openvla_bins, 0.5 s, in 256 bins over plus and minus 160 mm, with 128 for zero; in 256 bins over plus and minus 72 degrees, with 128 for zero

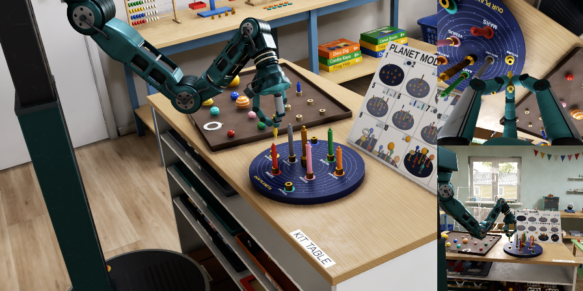R 148 -65 1460, 13 87 47, -34 -40 85, 6, tips 0 -11 151, 10 6 152, -11 6 151. Base. Camera 755, -12 -88 -46

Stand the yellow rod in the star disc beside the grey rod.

124 131 123 128 130 130 7 128 128 128 128 128 128 128 128 128 128 128 128
